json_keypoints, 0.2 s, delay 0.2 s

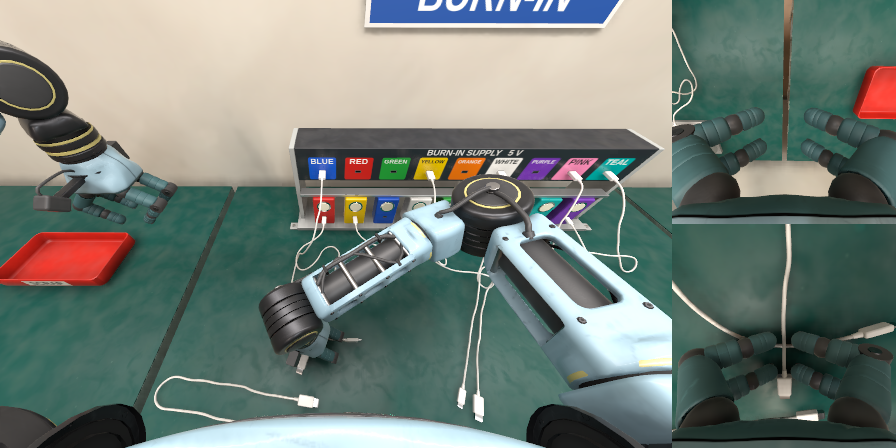R 246 52 -5, 10 -4 -99, -31 -95 0, 12, tips 19 -14 109, 19 14 109, -19 15 109, -19 -15 109. L 400 347 211, 0 0 -100, -1 100 0, 34, tips 19 25 110, 19 -25 109, -19 -25 109, -19 25 110. Base. Head 0 50. Camera 130 2 517, 64 0 -77, 0 -100 0
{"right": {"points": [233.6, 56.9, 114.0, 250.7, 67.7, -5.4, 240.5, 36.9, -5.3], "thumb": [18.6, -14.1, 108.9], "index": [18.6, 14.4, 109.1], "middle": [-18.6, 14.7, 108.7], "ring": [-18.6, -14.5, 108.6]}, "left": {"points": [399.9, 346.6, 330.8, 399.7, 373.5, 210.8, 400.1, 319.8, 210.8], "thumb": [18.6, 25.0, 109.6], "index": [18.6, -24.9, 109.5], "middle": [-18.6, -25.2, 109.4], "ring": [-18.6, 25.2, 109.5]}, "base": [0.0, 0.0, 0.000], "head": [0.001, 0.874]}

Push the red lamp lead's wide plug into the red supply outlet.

{"right": {"points": [233.3, 56.9, 117.1, 248.7, 61.6, -2.2, 242.4, 42.6, -2.1], "thumb": [18.6, -6.1, 108.8], "index": [18.6, 6.5, 109.0], "middle": [-18.6, 6.9, 109.0], "ring": [-18.6, -6.8, 108.9]}, "left": {"points": [400.1, 346.6, 330.7, 399.9, 373.7, 210.8, 400.3, 319.9, 210.7], "thumb": [18.6, 24.9, 109.9], "index": [18.6, -25.4, 109.9], "middle": [-18.6, -25.5, 109.4], "ring": [-18.6, 25.5, 109.5]}, "base": [0.1, 0.0, 0.000], "head": [0.000, 0.873]}
